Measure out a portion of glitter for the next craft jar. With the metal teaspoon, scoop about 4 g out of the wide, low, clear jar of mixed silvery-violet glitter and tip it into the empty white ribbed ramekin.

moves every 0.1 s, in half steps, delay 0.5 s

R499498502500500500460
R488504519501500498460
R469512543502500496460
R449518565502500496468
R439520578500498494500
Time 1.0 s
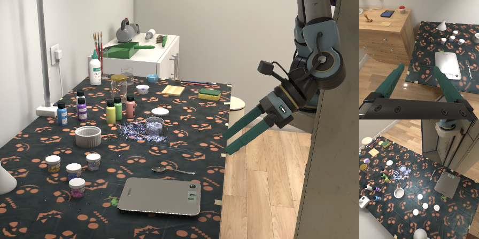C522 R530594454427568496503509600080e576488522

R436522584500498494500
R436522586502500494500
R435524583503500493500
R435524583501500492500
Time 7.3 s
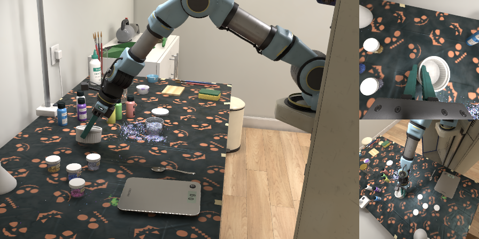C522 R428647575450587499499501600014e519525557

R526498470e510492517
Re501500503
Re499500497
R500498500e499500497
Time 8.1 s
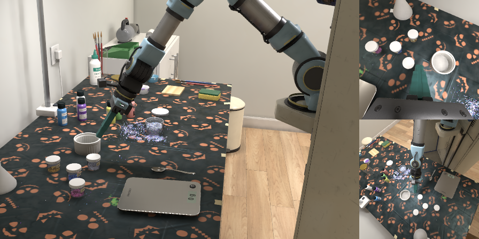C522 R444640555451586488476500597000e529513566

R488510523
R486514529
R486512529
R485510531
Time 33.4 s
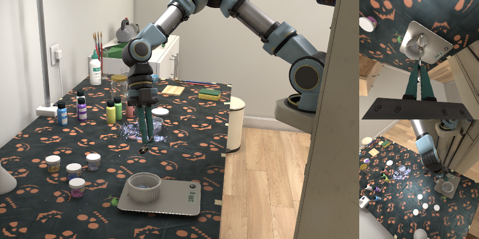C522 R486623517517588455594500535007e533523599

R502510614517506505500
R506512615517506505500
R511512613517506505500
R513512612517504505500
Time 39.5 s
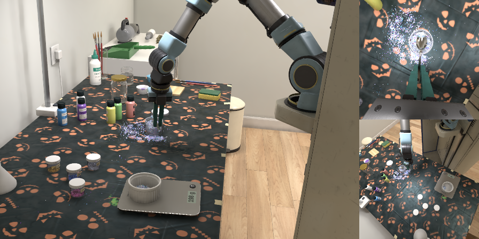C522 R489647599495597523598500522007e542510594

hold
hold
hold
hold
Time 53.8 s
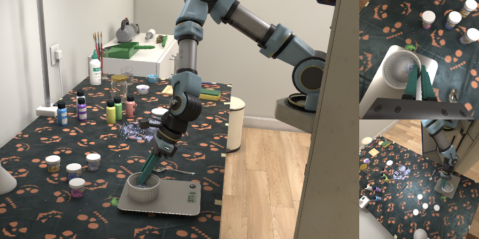C522 R480653511453588488477501597008e520528575

R464448565500512500500
R454468583498516499500
R449486589500518500500
R446494592499518502500e514500534
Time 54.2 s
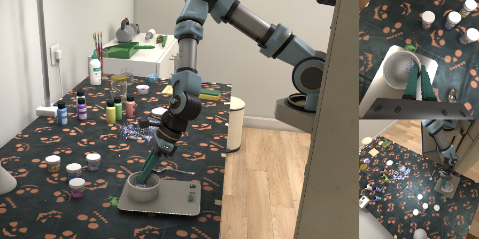C522 R480649512453588489477500597008e524522576

R447494595499520502500e511504535
R448494593500520500500e507504529
R448494591500518500500
R448496591499518502500
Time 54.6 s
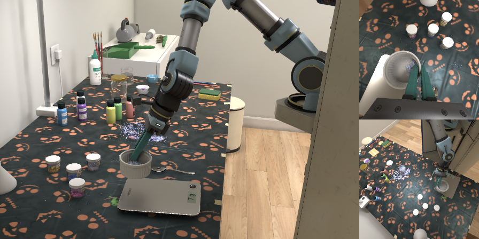C522 R471641527453588493486500599008e532515581

R448498591499520502500
R448498593500520500500e498520525
R448498591500518500500e496524531
R448498591499520502500e494528530
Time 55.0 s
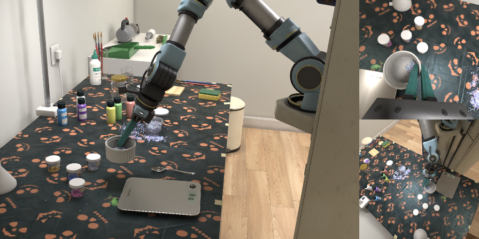C522 R459640547452588500501500600008e534516588

R448498593499520502500e492532529
R450502594500518500500e489538530
R452508588502518501500e487542531
R459524572501514503500e481548525
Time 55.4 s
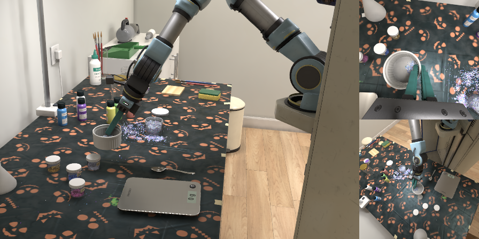C522 R448640568453588507515500599008e533520593

R469540554499510502500e478550517
R481546535
R491540516
R498522506
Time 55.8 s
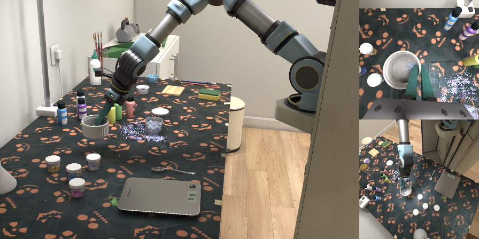C522 R436641588454588514529500596008e531528600

hold
R501496498
hold
hold
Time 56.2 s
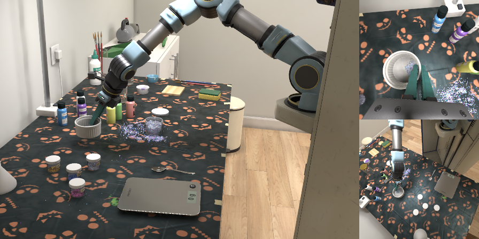C522 R430650599455588517535500594008e527537603

hold
hold
R501496498
hold
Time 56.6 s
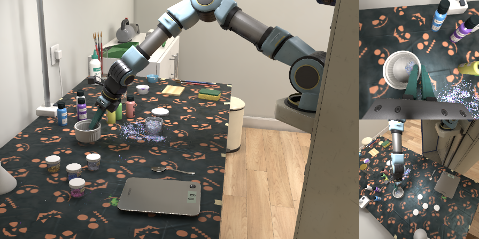C522 R430653599455588517535500594008e526538603

hold
hold
hold
hold
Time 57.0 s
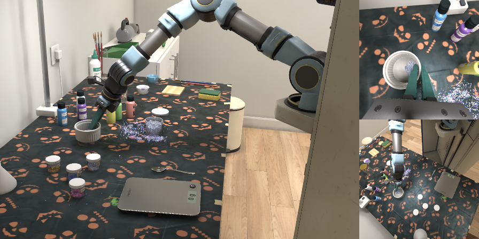C522 R430653599455588517535500594008e526538603

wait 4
R503510499
R503524499
R500524500
R502514501
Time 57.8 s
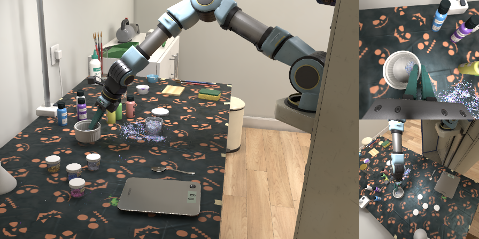C522 R430653599455588517535500594008e526538602

R502506501
hold
hold
hold
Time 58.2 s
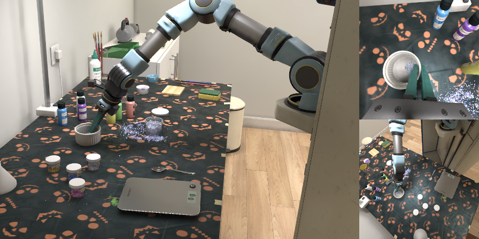C522 R430657599455588517535500594008e525540602

hold
hold
R500500500503500499522
hold
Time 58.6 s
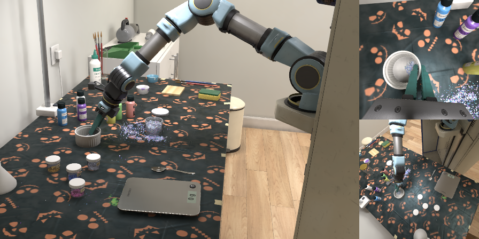C522 R430658599455588516535501594008e525541602

hold
hold
hold
hold
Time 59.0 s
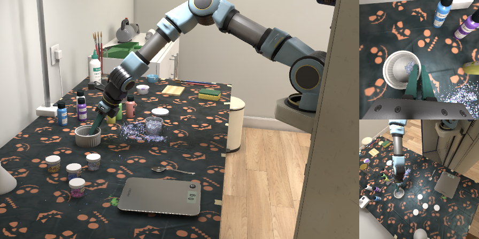C522 R430658599455588516535501594008e524541602

R503494499
R510472496
R518446493
R525424491e537442505
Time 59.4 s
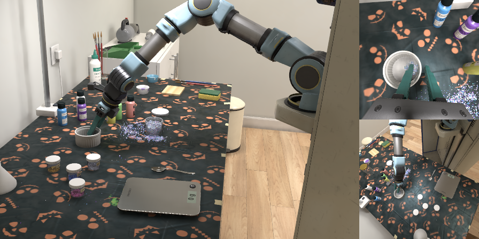C522 R430658599455588517535500594030e524541602

R534416491500500500540e545434506
R541412489500500500540e550426499
R547414487500500500540e552426494
R541432489500500500540
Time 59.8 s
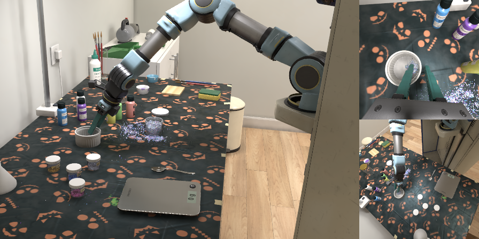C522 R432652598455588517535500594030e526536601

R529454493500500500533
R515474495
hold
hold
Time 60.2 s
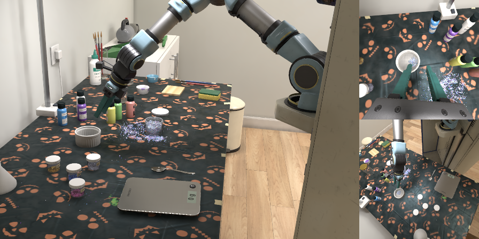C522 R440634596454587517535500594047e537520601

hold
hold
hold
hold
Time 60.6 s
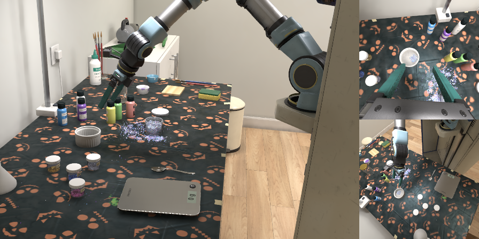C522 R444627595454587517535500594080e542515600

hold
hold
hold
hold
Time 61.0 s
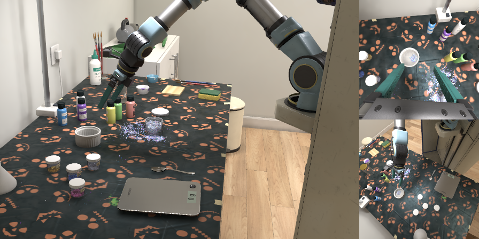C522 R444627595454587517535500594080e542515600

hold
hold
hold
hold
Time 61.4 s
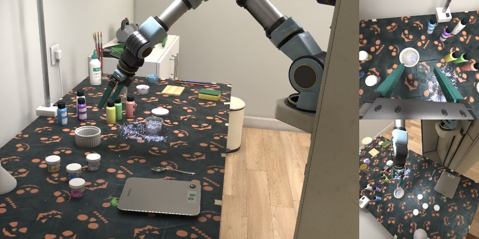C522 R444627595454587517535500594080e542515600

hold
hold
hold
hold
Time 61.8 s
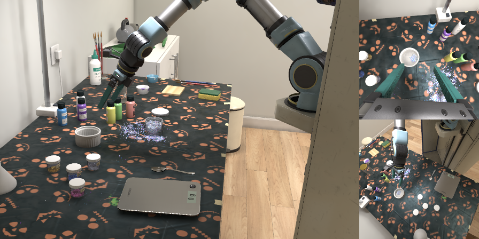C522 R444627595454587517535500594080e542515600

done
